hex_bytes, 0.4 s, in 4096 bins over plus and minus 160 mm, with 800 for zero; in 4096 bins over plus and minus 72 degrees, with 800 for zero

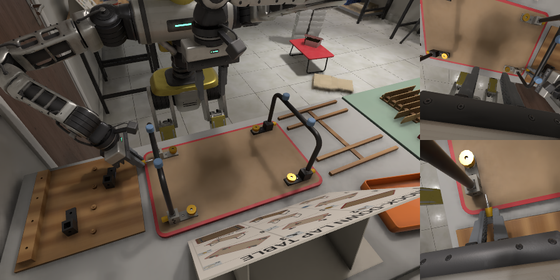R -228 552 442, 40 91 14, 32 0 -95, 12. L -3 307 452, 0 100 0, -95 0 -32, 40. Base. Camera 591, -1 72 69, 100 2 0

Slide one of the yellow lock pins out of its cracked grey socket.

9159E18C5800800800FFF800800800800800800A2F800800800
